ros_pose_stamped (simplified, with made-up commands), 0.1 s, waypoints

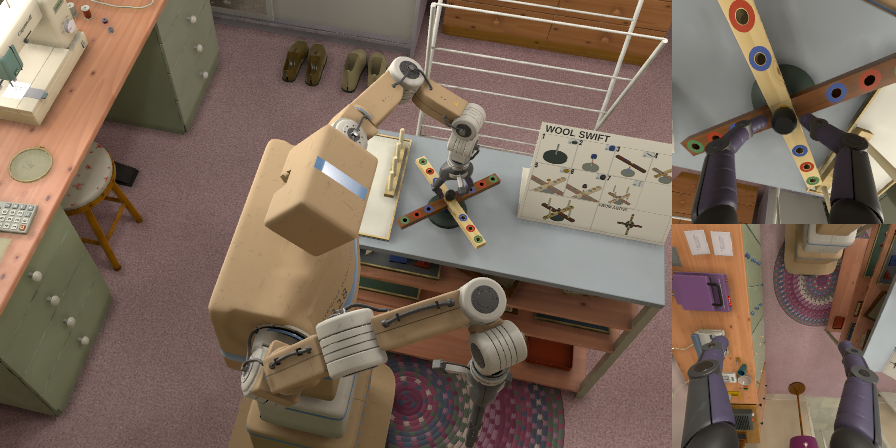R 390 -242 555, 3 0 -100, 0 100 0, 126, tips 0 -74 146, 0 74 147. L 297 519 96, 0 0 -100, -93 -36 0, 38, tips 0 27 146, 0 -27 147. Base. Camera 246 -703 1793, -12 52 -84, 97 23 0
right_pose: {position: {x: 0.3902, y: -0.2421, z: 0.5549}, orientation: {x: -0.002, y: 1.000, z: 0.000, w: 0.013}}
right_gripper: {position: 0.1261}
right_thumb: {thumb_x: 0.0000, thumb_y: -0.0744, thumb_z: 0.1461}
right_index: {index_x: 0.0000, index_y: 0.0737, index_z: 0.1467}
left_pose: {position: {x: 0.2965, y: 0.5186, z: 0.0959}, orientation: {x: -0.825, y: 0.566, z: 0.001, w: 0.001}}
left_gripper: {position: 0.0382}
left_thumb: {thumb_x: 0.0000, thumb_y: 0.0273, thumb_z: 0.1463}
left_index: {index_x: 0.0000, index_y: -0.0274, index_z: 0.1468}
base: {forward: 0.0000, left: 0.0000, turn_left: 0.000}

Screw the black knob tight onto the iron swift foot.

right_pose: {position: {x: 0.3905, y: -0.2424, z: 0.5545}, orientation: {x: -0.002, y: 1.000, z: 0.002, w: 0.015}}
right_index: {index_x: 0.0000, index_y: 0.0736, index_z: 0.1468}
left_pose: {position: {x: 0.2959, y: 0.5189, z: 0.0961}, orientation: {x: -0.961, y: 0.276, z: 0.001, w: 0.000}}
left_gripper: {position: 0.0256}
left_thumb: {thumb_x: 0.0000, thumb_y: 0.0202, thumb_z: 0.1463}
left_index: {index_x: 0.0000, index_y: -0.0214, index_z: 0.1468}
base: {forward: 0.0007, left: 0.0003, turn_left: 0.000}
